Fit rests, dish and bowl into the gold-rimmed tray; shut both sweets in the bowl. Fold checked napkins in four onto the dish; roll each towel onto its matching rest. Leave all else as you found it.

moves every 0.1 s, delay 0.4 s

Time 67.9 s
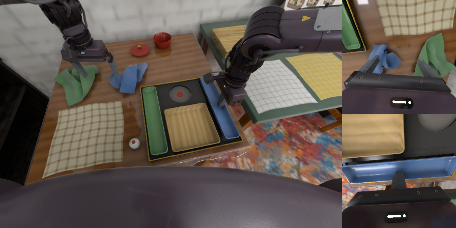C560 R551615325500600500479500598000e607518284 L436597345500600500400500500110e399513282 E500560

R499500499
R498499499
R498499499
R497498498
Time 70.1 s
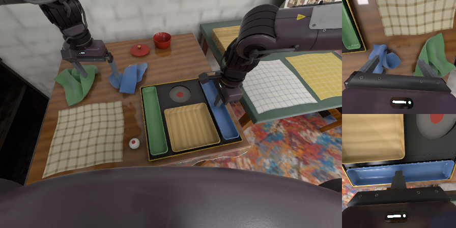C560 R547614324500600500479500598000e605517285 L435597345500600500400500500110e399513282 E500560

R500487499
hold
hold
hold
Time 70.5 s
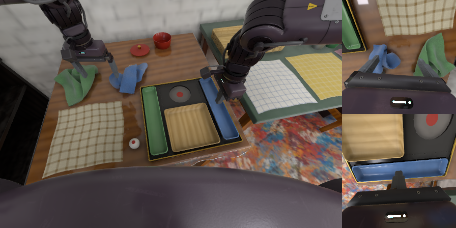C560 R547607324500600500479500598000e605515283 L435597345500600500400500500110e399513282 E500560

R496495508501503500540
R491490517503507501540
R485487525505510501540
R482485530506513502540e482493510
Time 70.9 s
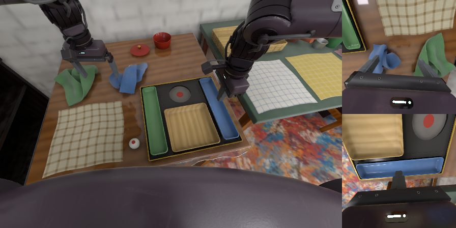C560 R547604324500600500479500598000e605514282 L435597345500600500400500500110e399513282 E500560

R481486530508514503540
R483490528509514503540
R484495525508515504540
R485497523508515505540
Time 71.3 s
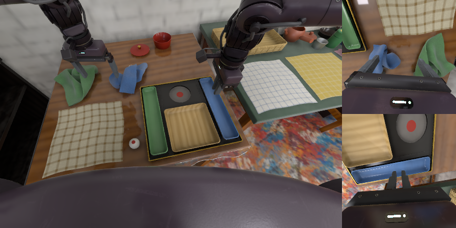C560 R542600333499600505491495599021e602512285 L435596345500600500400500500110e399513282 E500560

R485498522509514505539
R485498522509514505500
R485498522508514506500
R485498522508514506500
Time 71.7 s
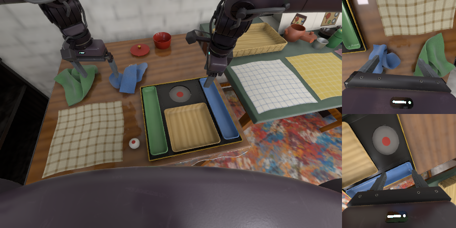C560 R534596345496598517514483598078e596511288 L436596345500600500400500500110e399513281 E500560

R485499521508514506500
R485498522508514507500
R485498522508513508500
R485498521508513509500
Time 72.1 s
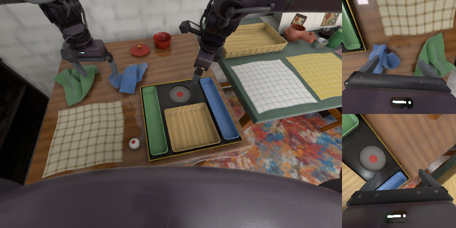C560 R528596355493595531536474589110e592513292 L436596345500600500400500500110e399513281 E500560

R485498521508513509500e490505508
R485498521508513509500
R485498522508513509500
R485498522508512510500
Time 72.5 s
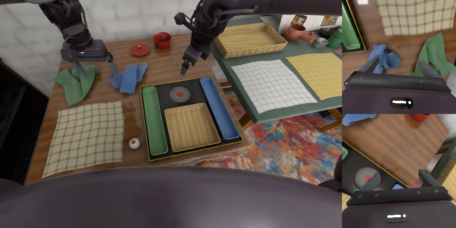C560 R521595365491590543557469576110e588515296 L436596345500600500400500500110e399513281 E500560

R485498522507511510500
R486499522507511511500
R485499523508511511500
R484500525508511511500
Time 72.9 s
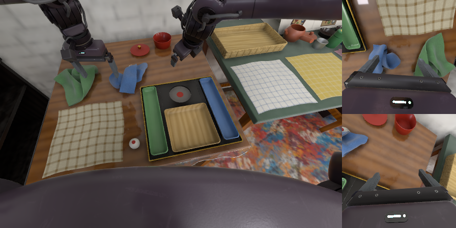C560 R514595375489583555575471559110e584518299 L436596345500600500400500500110e399513281 E500560

R483501529508511512500
R483503533508510512500
R484504535508508511500
R484506536508506510500
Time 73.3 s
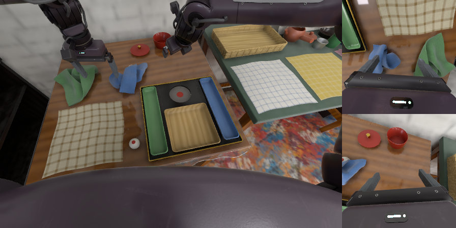C560 R507595386486574566588479542110e580523303 L436596345500600500400500500110e399513281 E500560

R485508537507505509500e473520509
R486508537506504507500
R489505529506503506500
R493504519504502504500
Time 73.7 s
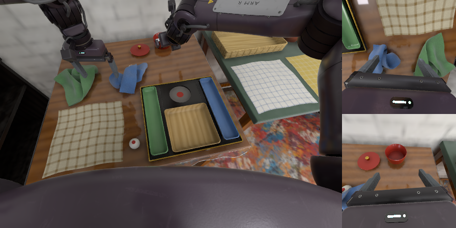C560 R498597403484563576596493526110e570533308 L436596345500600500400500500110e399513281 E500560

R498501509502501502500
hold
hold
hold
